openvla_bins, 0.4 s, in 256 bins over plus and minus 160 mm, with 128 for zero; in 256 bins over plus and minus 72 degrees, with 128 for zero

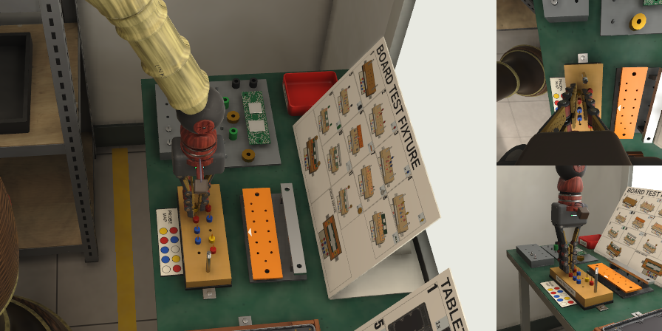R -101 71 1598, -8 60 80, 99 -6 14, 9. Camera 1386, 7 -60 -80

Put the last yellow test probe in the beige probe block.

128 128 128 128 128 128 46
